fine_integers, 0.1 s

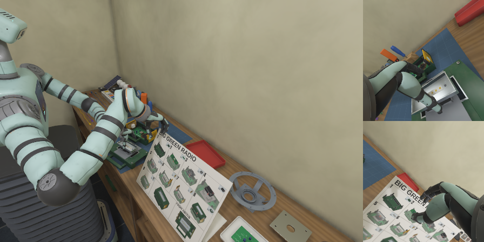R 452 -380 322, 7 0 -100, 100 2 7, 38, tips 13 14 105, 18 64 105, 4 65 105. L 410 -90 94, 8 6 -99, -83 -55 -10, 81, tips 13 10 103, 18 -88 105, 3 -90 105. Base. Camera 207 -927 738, 47 72 -51, 85 -53 4
45248,-38022,32215,21599,22141,716,3793,1261,1393,10454,1768,6414,10542,384,6477,10509,41033,-9017,9386,-26896,14376,-683,8060,1287,992,10335,1752,-8786,10466,300,-8964,10536,0,0,0

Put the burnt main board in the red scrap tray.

45257,-38013,32217,21598,22140,715,3823,1271,1362,10481,1773,6432,10544,386,6493,10514,41114,-8835,9413,-26888,14374,-691,8060,1287,592,10435,1752,-8486,10566,300,-8664,10536,3,2,1
